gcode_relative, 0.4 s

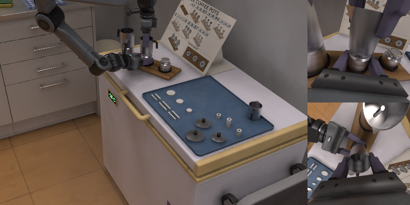R 410 -65 135, 0 0 -100, 98 19 0, 61. L 406 -63 45, 84 -49 -23, -50 -86 0, 59. Base. Camera -1231 -519 951, 80 20 -57, 26 -97 3

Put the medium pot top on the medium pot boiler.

T1 G91 G1 X-0.2 Y0.7 Z-9.1 A0.0 B0.0 C0.0 S49.5
T2 G91 G1 X0.0 Y0.0 Z0.0 A0.0 B0.0 C0.0 S46.1
